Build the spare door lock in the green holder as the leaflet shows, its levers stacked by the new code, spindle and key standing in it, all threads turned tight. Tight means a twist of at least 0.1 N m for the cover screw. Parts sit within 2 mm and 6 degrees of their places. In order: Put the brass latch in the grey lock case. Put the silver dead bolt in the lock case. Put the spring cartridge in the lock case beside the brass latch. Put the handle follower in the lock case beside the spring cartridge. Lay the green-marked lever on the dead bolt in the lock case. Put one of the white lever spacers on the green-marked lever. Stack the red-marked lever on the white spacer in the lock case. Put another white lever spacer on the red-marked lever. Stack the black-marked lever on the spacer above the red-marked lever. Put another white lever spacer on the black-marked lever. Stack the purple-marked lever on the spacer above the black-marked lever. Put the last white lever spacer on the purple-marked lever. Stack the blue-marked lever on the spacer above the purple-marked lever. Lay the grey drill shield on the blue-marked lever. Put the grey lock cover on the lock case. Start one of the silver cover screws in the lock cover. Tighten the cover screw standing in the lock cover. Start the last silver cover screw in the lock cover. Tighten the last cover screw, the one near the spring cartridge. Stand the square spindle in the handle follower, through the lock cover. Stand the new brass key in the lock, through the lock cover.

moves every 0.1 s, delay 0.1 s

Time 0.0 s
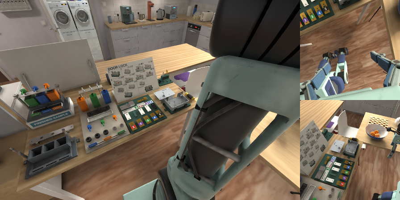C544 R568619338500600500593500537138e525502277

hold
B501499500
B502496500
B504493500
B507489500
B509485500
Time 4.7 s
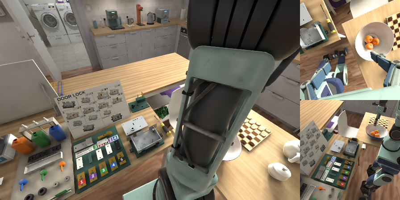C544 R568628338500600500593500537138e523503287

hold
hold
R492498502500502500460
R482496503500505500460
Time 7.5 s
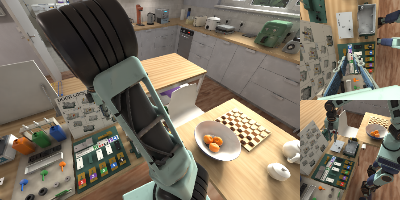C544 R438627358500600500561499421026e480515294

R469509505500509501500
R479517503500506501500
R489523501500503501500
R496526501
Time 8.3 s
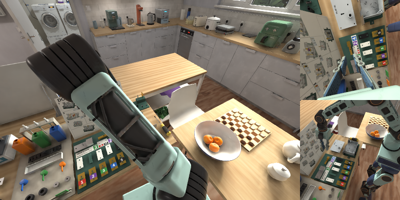C544 R422643360500600500548500412026e465528299

R501528500
R500527500
R500527500
R500527500
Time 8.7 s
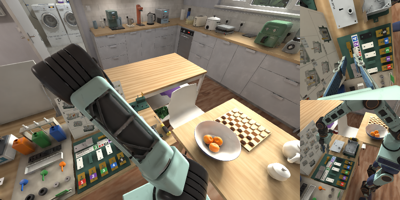C544 R422655360500600500548500412026e462533302

R500527500
R500526500500500501500
R501525499
R501522499
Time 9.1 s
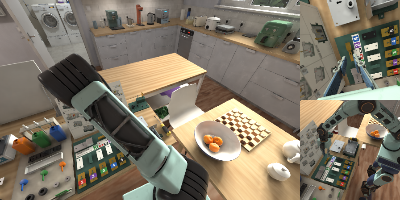C544 R422667360500600500548500412026e458539306

R500516500
R500510501
R500505500
hold
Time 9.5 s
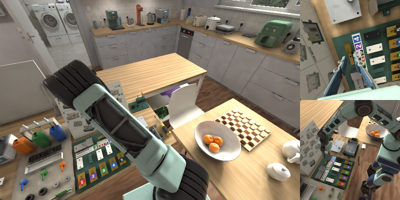C544 R423675360500600500548500412026e456543308

hold
hold
R501505500500500500496
R502510500
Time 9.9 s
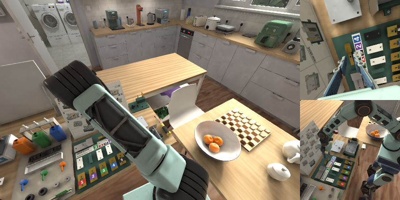C544 R422675360500600500548500412026e456543308

R501513500
R500513500
R500510500
R500506500
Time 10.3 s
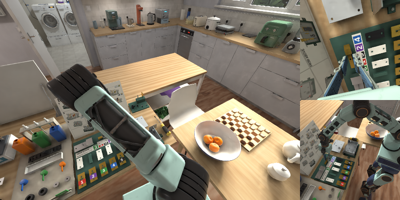C544 R423680360500600500548500412022e455546310

hold
R500501500
R500500500500500500478
hold
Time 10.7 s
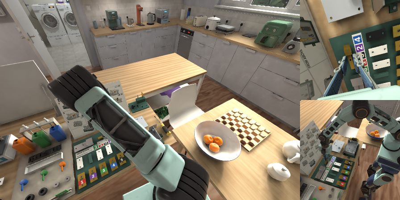C544 R423682360500600500548500412022e455547310

hold
hold
hold
hold
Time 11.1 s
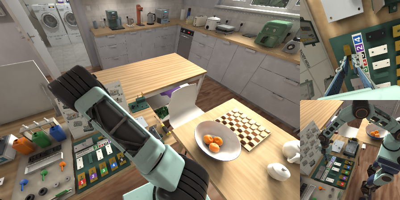C544 R423682360500600500548500412014e455547310

hold
hold
R500492500
R501482500500499500500
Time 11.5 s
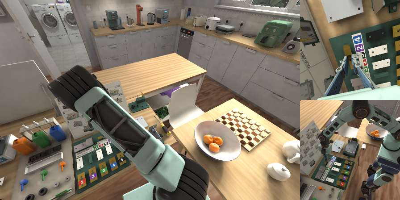C544 R423681360500600500548500412013e455547310

R505470499500496500500
R512465497500490500500
R526472495500479500500
R540483493500468500500
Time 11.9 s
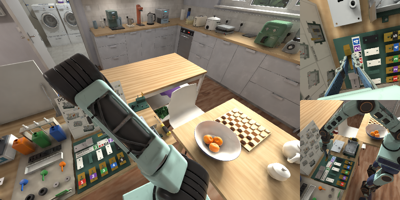C544 R427669359499600500558501418013e459539308

R547494492499464500500
R547498492499462499500
R548499491500461499500
R548499491500461500500
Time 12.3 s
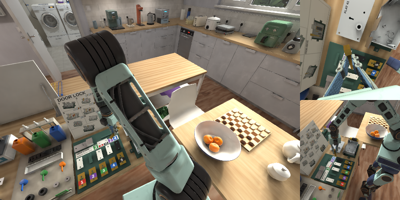C544 R447667355500600500592500460013e473528310

R548499491500461500500
R547499491500462500500
R542499492500466500500
R537500493499470499500
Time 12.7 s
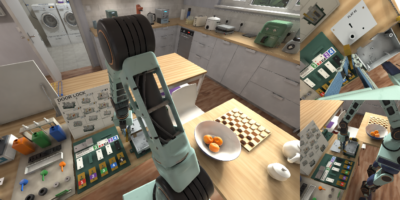C544 R467667351499600501599501516013e488521314

R529503495499476499500
R521506496500483500500
R512508497500491500500
R505507499500497499500
